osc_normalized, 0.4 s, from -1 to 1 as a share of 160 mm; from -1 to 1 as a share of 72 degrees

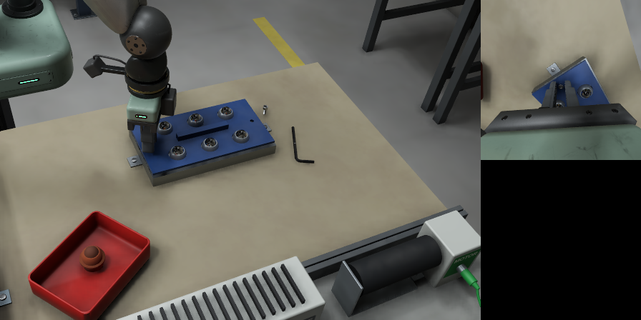R 459 271 43, 1 0 -100, -87 49 0, 16. Camera 1154 51 751, -60 36 -71, 42 90 9

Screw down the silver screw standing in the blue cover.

[-0.001, -0.002, 0.000, -0.004, 0.004, 0.663, 0.71]
